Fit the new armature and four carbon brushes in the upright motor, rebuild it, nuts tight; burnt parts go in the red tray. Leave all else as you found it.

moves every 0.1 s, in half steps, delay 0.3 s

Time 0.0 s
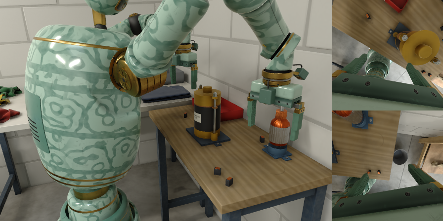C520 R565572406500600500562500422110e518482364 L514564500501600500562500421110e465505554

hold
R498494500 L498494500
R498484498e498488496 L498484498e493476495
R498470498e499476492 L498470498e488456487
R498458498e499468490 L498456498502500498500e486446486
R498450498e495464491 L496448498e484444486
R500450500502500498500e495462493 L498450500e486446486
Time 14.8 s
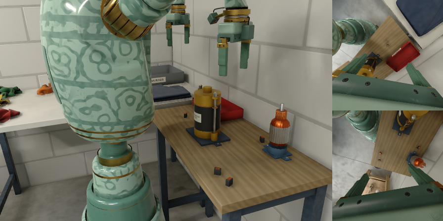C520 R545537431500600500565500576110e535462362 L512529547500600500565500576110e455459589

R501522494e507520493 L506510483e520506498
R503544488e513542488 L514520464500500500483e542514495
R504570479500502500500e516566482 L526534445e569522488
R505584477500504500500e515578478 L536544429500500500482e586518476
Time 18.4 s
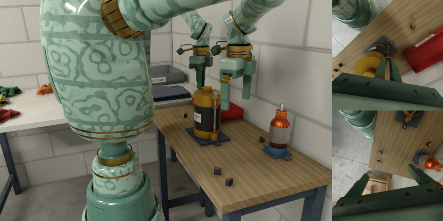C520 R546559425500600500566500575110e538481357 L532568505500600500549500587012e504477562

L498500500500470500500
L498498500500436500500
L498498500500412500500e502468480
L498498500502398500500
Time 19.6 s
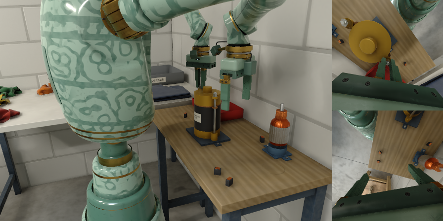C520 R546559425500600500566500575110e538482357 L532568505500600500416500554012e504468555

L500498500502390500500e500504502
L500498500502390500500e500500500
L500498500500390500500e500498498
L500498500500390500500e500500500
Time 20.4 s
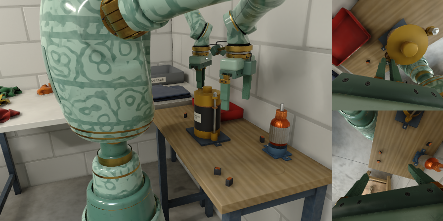C520 R546559425500600500566500575110e538481357 L532568505500600500455500411012e504468555

L500498500500456500500
hold
L500498500500498500500
hold
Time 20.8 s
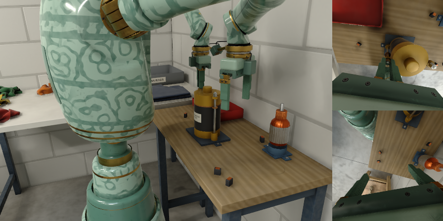C520 R546559425500600500566500575110e538481357 L532567505500600500524500403012e505468555

L500498500500506500511
L500498500500534500500
L498500500500566500500
L498500500500592500500
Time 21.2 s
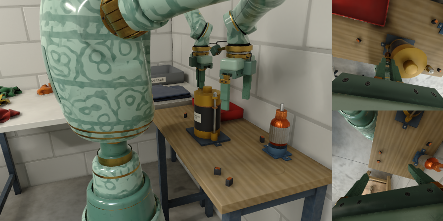C520 R546559425500600500566500575110e538481357 L532567505500600500530500405012e505468555

L498500500498610500500
L500500500498618500500
L500500500498618498500
L498500500500618498500
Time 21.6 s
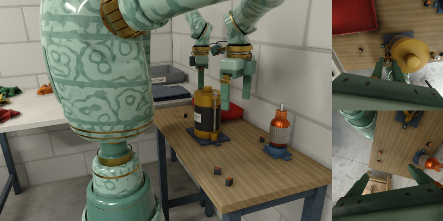C520 R546559425500600500566500575110e538481357 L532567505500600500486500401023e504472558

L498500500500618500500
L500498498500618500500
L500498500498620500500
L498500500498620500500
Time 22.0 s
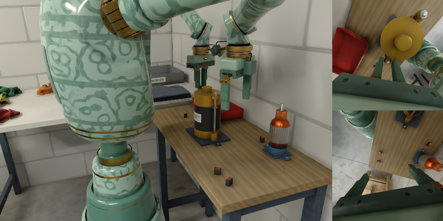C520 R546559425500600500566500575110e538481357 L532567506500600500414500449023e503480564

L498500500498618498500
L500500500500618498500
L500500498500618500500
L500500498498620500500
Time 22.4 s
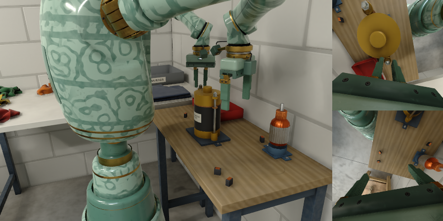C520 R546559425500600500566500575110e538481357 L532567505499600500406500535023e503488567

L498500500498620500500
L498500500498618498500
L500498500498616498500
L500498500500602500500
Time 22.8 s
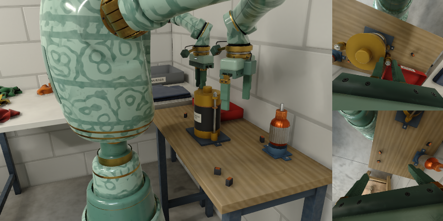C520 R546559425500600500566500575110e538481357 L532567505500600500469500595023e502495568

L500500500500580500477e498512502
L498500498500544500500
L498500500500506500500
L498500500500464500500
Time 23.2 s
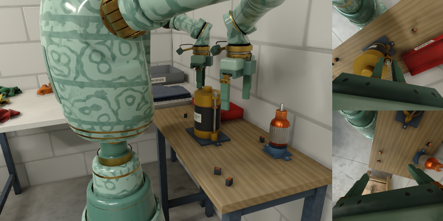C520 R546559425500600500566500575110e538481357 L532567506500600500551500586023e501501569

L498500500500432500500
L498500500500406500500
L498500500502390500500
L498500500502384500500
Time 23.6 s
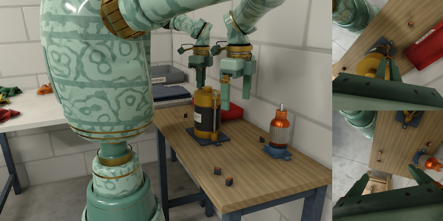C520 R546559425500600500566500575110e538481357 L532567505500600500558500582012e501500569

L498500500502382500500
L498500498500382502500
L498500498500382502500
L498500498502382502500
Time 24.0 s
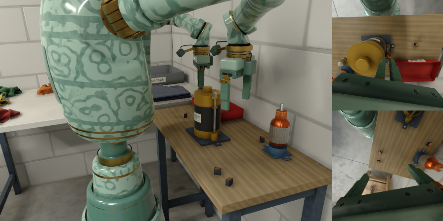C520 R546559425500600500566500575110e538481357 L532567505500600500483500599012e502495569

L498500498502382502500
L498500498502382502500
L498500498500382500500
L498500498500382500500
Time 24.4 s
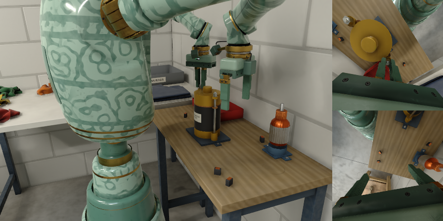C520 R546559425500600500566500575110e538481357 L532567506500600500413500549012e503488567

L500500498502382502500
L500500498502382502500
L500500498500382500500
L500500500500382500500
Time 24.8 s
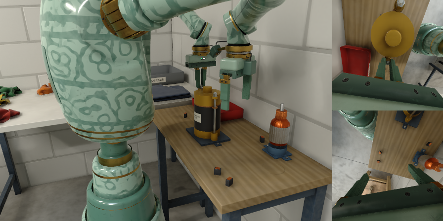C520 R546559425500600500566500575110e538481357 L532567506501600500407500463012e503481565

L500500500500386500500e503458471
L500500500502398500500
L500500500502418502500
L500500500500454500500
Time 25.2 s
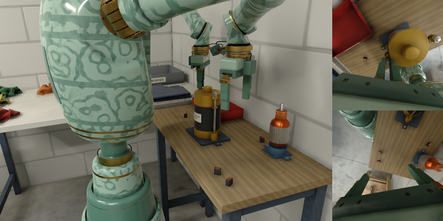C520 R546559425500600500566500575110e538481357 L532567505500600500471500404012e504474560

L500500500500484500500
hold
hold
L500500500500534500511
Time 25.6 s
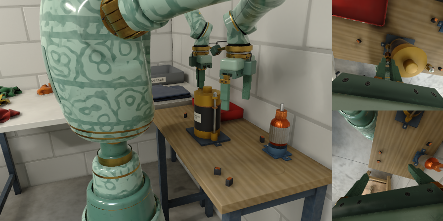C520 R546559425500600500566500575110e538481357 L532567505500600500529500404012e504468555

L500500500500570500500
L500500500500596500500
L500498500498612500500
L500498500498616500500
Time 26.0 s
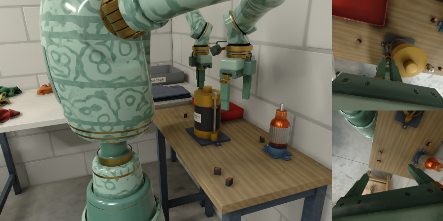C520 R546559425500600500566500575110e538481357 L532567505500600500521500402020e504469556

L498500500498618498500
L498500500500620498500
L500500500500618500500
L500500500500618500500
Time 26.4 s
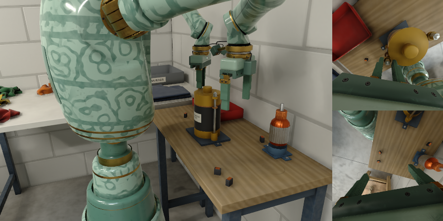C520 R546559425500600500566500575110e538481357 L532567505499600500445500416023e504476561

L498500500498620500500
L498500500498618500500
L500500500498618498500
L500500500498618498500
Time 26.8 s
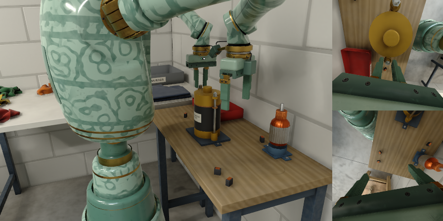C520 R546559425500600500566500575110e538481357 L532567505500600500400500491023e503484565

L498500498500618498500
L498498498500618498500
L500498500500618500500
L500500500498620500500
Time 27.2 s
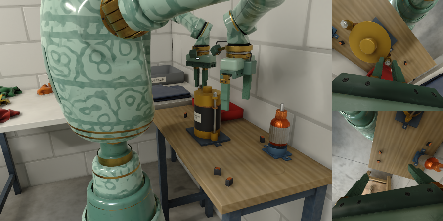C520 R546559425500600500566500575110e538481357 L532567505500600500431500572023e502491568

L500500500498618500500e496526502
L498500500500602500500
L498500500500580498477
L500500498498544500500
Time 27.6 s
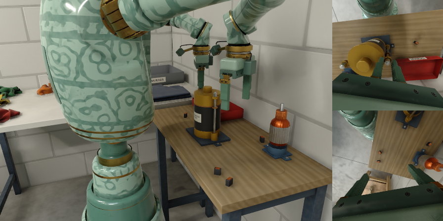C520 R546559425500600500566500575110e538481357 L532567505500600500513500599023e501498569

L500500500500506500500
L500498498500464500500
L500498498500432500500
L500498500500406500500
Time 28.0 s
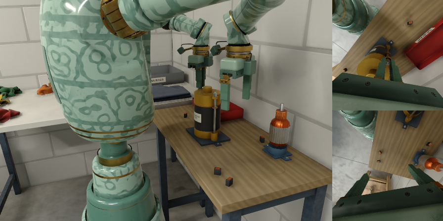C520 R546559425500600500566500575110e538481357 L532567506500600500566500575012e501502570

L500498500502390500500
L500498500502382500500
L500498500502382500500
L500498500502382500500
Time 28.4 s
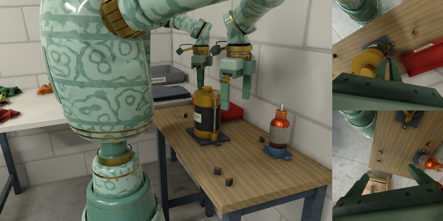C520 R546559425500600500566500575110e538481357 L532567505500600500527500596012e501498569

L500498500502382502500
L500498500502382502500
L500498500502382500500
L500498500502382500500
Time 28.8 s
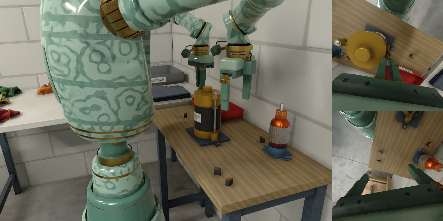C520 R546559425500600500566500575110e538481357 L532567505500600500442500582012e502492568

L498498500502382500500
L498498500502380500500
L498498500502382502500
L498498500500382502500
